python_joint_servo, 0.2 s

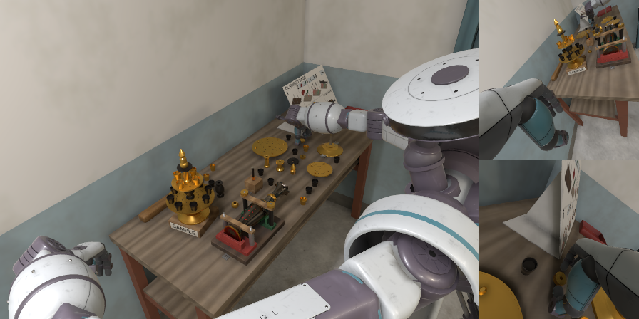R joints 89 49 -71 47 38 -78 95, 826 -731 4, 0 -3 -100, 1 -100 3, 23, tips 24 28 133, 25 89 135, 9 54 93. L joints -42 111 54 84 129 -51 -53, 745 499 203, 0 0 -100, -64 76 0, 43, tips 21 -26 153, 30 -89 155, 5 -90 155. Torso joints 461. Base. Camera 21 683 983, 56 -62 -56, -77 -63 -7
right.servo_j([1.548, 0.854, -1.233, 0.829, 0.668, -1.367, 1.661])
right.gripper.move(0.023)
right.move_thumb(0.024, 0.028, 0.133)
right.move_index(0.025, 0.089, 0.135)
right.move_middle(0.009, 0.054, 0.093)
left.servo_j([-0.738, 1.936, 0.949, 1.458, 2.254, -0.883, -0.918])
left.gripper.move(0.043)
left.move_thumb(0.021, -0.026, 0.153)
left.move_index(0.030, -0.089, 0.155)
left.move_middle(0.005, -0.090, 0.155)
torso.move(0.461)
base.move(0.000, 0.000, 0.000)

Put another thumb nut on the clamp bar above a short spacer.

right.servo_j([1.548, 0.856, -1.256, 0.829, 0.680, -1.350, 1.679])
left.servo_j([-0.741, 1.937, 0.949, 1.457, 2.256, -0.882, -0.920])
left.move_thumb(0.021, -0.025, 0.153)
left.move_middle(0.005, -0.089, 0.155)
